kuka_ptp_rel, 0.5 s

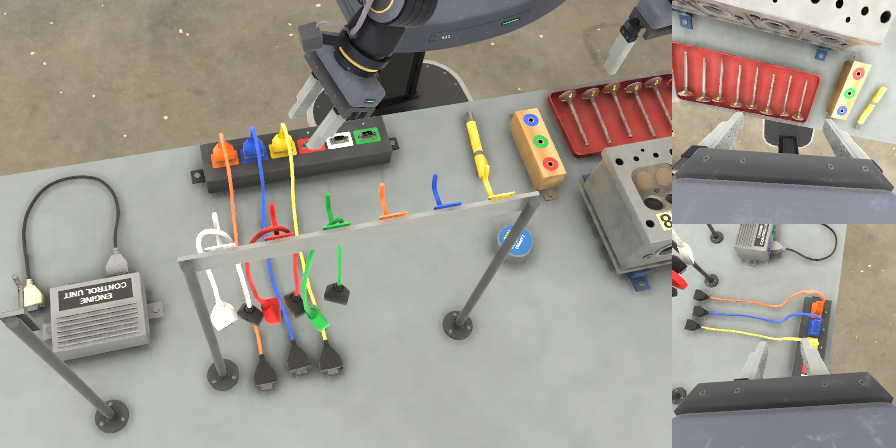R joints 3 11 -7 100 -55 66 94, 426 -447 177, 6 -52 -85, -99 -13 1, 45. L joints -28 28 -5 88 -17 73 30, 459 86 173, 0 0 -100, 0 -100 0, 110. Torso joints 491. Camera 951 -646 953, -42 21 -88, 35 94 5

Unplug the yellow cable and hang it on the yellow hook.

R: PTP_REL {A1 -3.50, A2 4.65, A3 -2.40, A4 13.75, A5 -11.58, A6 0.71, A7 30.41}
R: GRIP(40.0)
L: PTP_REL {A1 0.02, A2 0.06, A3 0.00, A4 -0.06, A5 0.01, A6 0.01, A7 -0.03}
